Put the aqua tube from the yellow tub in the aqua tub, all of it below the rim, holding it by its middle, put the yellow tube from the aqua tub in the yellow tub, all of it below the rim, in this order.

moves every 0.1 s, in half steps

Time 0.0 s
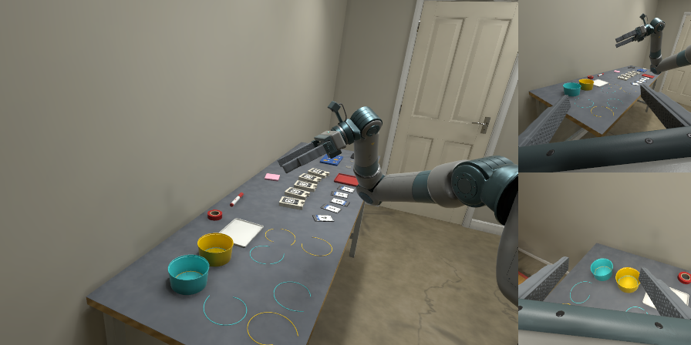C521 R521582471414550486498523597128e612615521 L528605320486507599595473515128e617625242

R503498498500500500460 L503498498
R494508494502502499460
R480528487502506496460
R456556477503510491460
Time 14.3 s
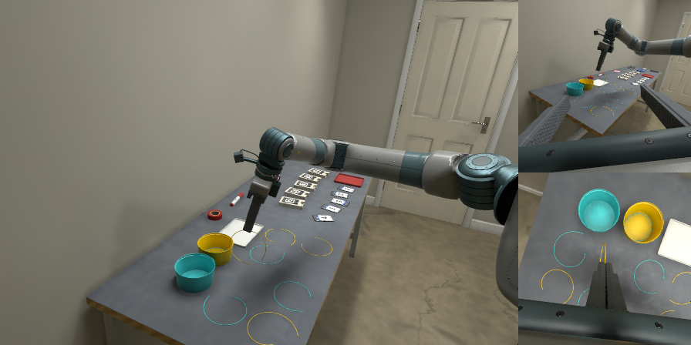C521 R500626454477597505523500597000e571583510 L528605320486507599595473515128e618625241

hold
hold
hold
R503522501
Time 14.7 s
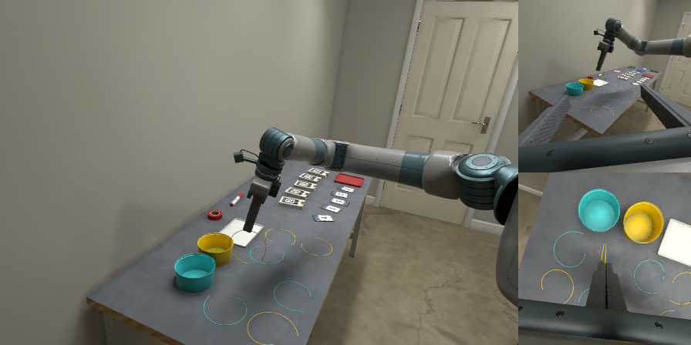C521 R500626454477597505523500597000e571583510 L528605320486507599595473515128e618625241

R503548501
R502582499
R501602497499500503500
R504608507
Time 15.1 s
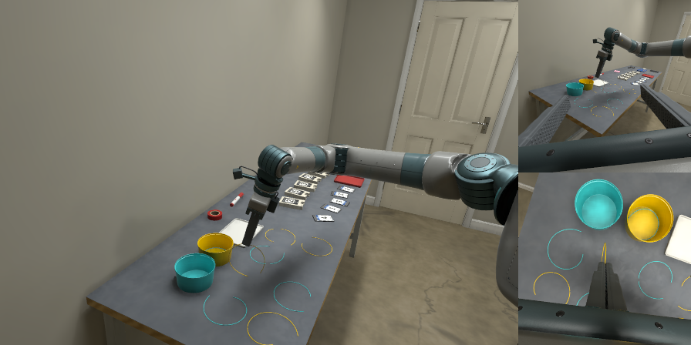C521 R500640454477597505523500597001e573587511 L528605320486507599595473515128e618625241

R510602522
R514588546
R519578564
R519574572
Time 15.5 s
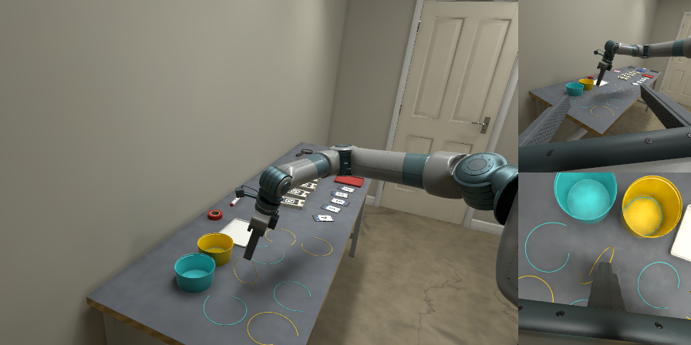C521 R501655461476597505523500597000e579589515 L528605320486507599595473515128e618625241

R519574569
R516576557
R513574544
R509560528
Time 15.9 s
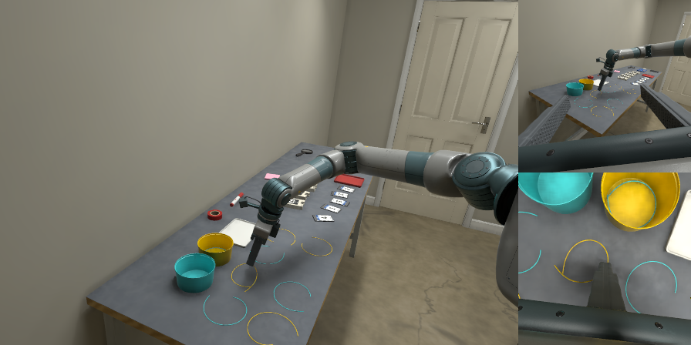C521 R504668471476597505523500597000e585587519 L528605320486507599595473515128e618625241

R505542516
hold
R504508502
hold
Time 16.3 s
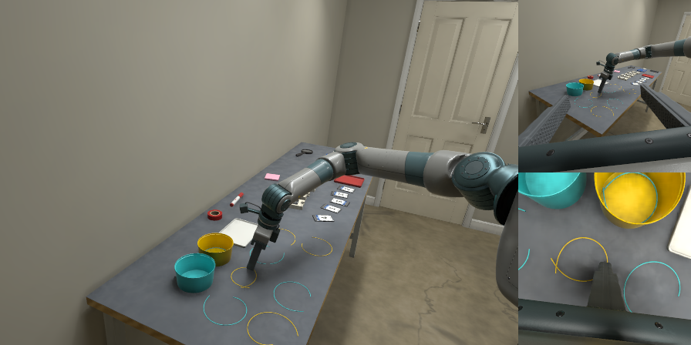C521 R504672472476597505523500597000e586588520 L528605320486507599595473515128e618625241

hold
hold
hold
R502496499500500500512
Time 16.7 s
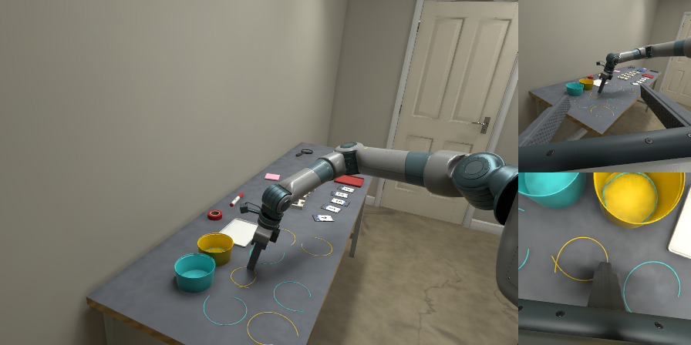C521 R504672472476597505523500597000e586588520 L528605321487507599595473515128e618625241

hold
hold
hold
R503494498
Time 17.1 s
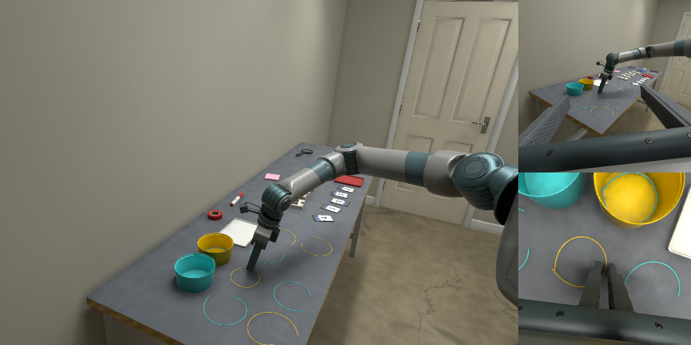C521 R504672472476597505523500597012e586588520 L528605320486507599595473515128e618625241

R503482498
R500464500502500503512
R492436503506506513500
R486416507509512525500
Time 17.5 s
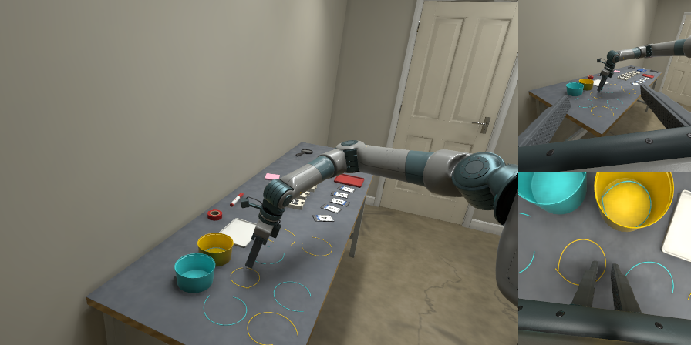C521 R504668472474596506523500597024e587587520 L528605321486507599595473515128e618625241

R474406512510516534500
R463410517513518537500
R443432526513518537500
R426456532513518537500
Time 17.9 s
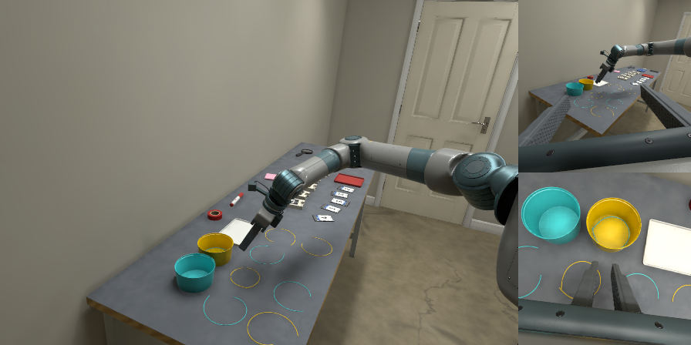C521 R496653476455588517534499594024e589583522 L528605320486507599595473515128e618625241

R426476532510514534500e482514488
R438484526509512528500
R463488517
hold
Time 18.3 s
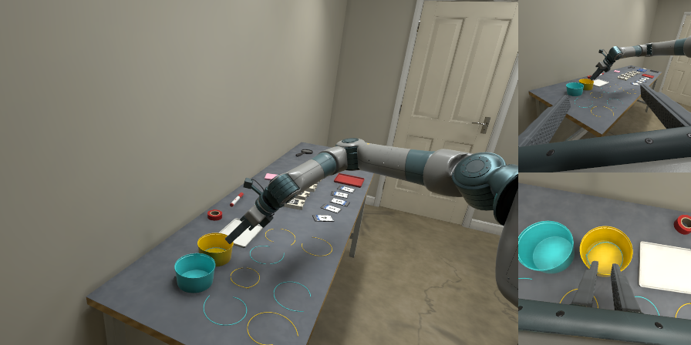C521 R486651480445580524540500592024e586585521 L528605321487507599595473515128e618625241

R497496502
hold
R502498499
hold
R501498504499500496500
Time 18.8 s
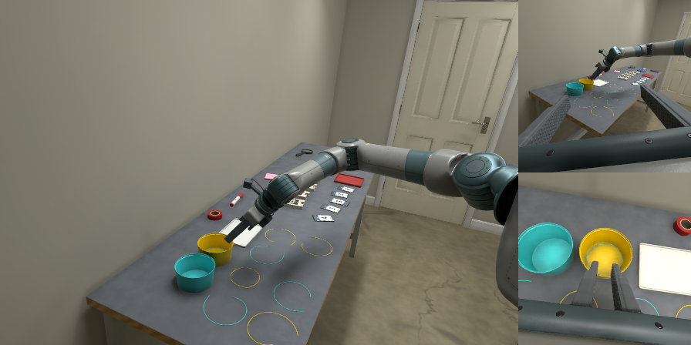C521 R486650481444579525540500591024e586585521 L528605320486507599595473515128e618625241

R498500511495498489500
R491504523492498477500
R487506535488498467500
R483506540483498461500
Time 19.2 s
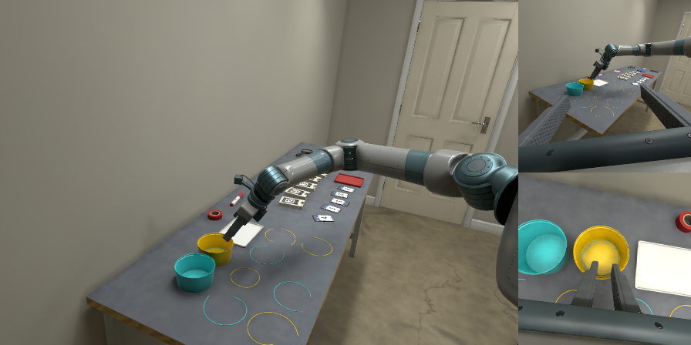C521 R484652485456587520540499592024e585585520 L528605320486507599595473515128e618625241

R483506543481496457500
R484504542481496457500
R484504542481496457500
R486504540483496456500
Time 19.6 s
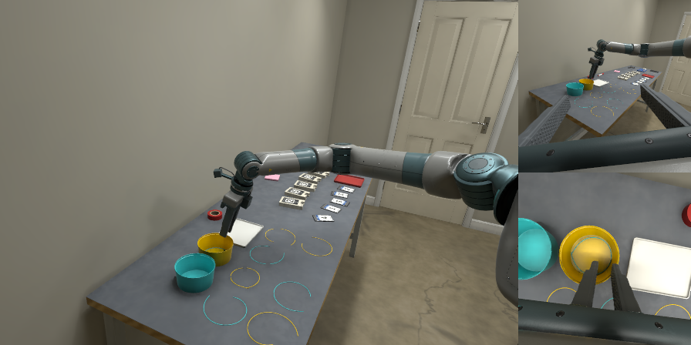C521 R480653493479597509537499593024e577587515 L528605321486507599595473515128e618625241

R484504542483496456500
R489516531486496464500
R494538521491498475500
R501560512496500486500
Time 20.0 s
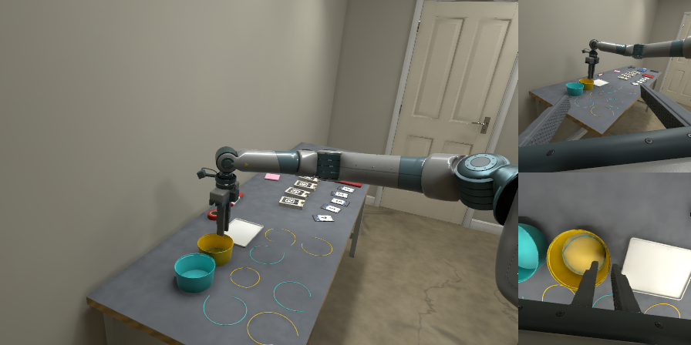C521 R478657498499600500535500594024e566590504 L528605320486507599595473515128e618625241

R502576506
R502578503
R503568501
R503548501
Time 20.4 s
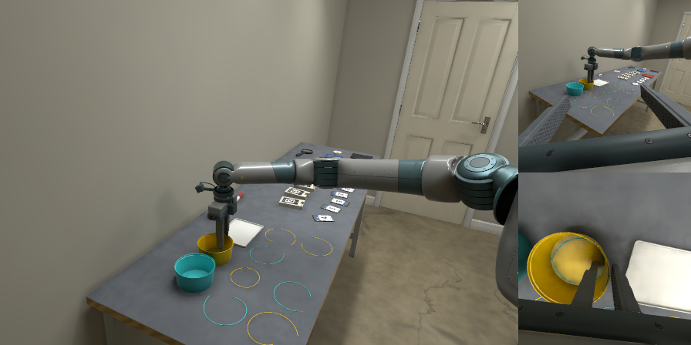C521 R478670499501600500536500593024e563595500 L528605320486507599595473515128e618625241

hold
hold
hold
hold
hold
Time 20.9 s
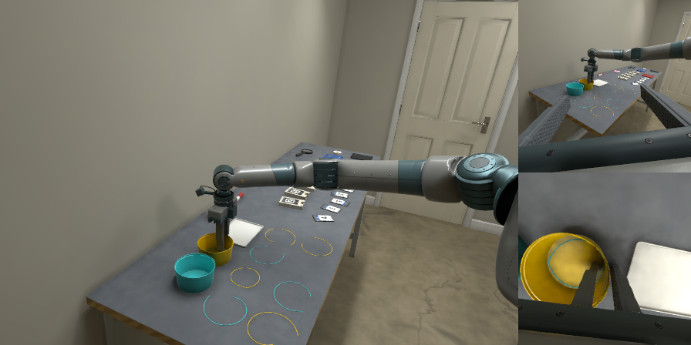C521 R478672499500600500536500593024e563596500 L528605320486507599595473515128e618625241

R503500498
R503502498
R503504498
R502504499
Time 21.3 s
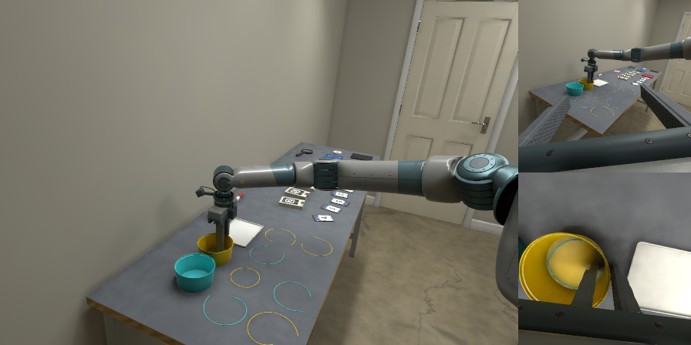C521 R478673499500600500536500593024e563596500 L528605320486507599595473515128e618625241

R502504499
R502506499
R502498499
hold
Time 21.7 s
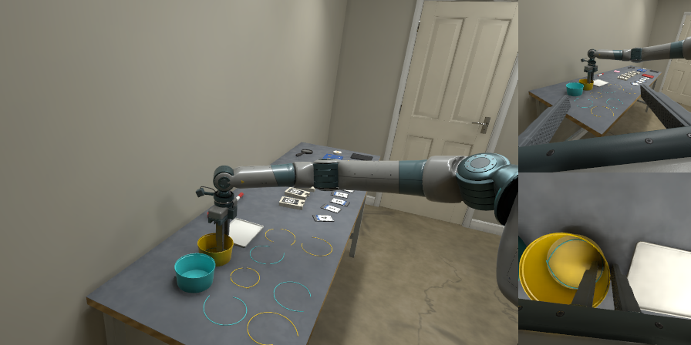C521 R478673499500600500536500593024e563597500 L528605320486507599595473515128e618625241

hold
hold
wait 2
R504498499500500500489
hold
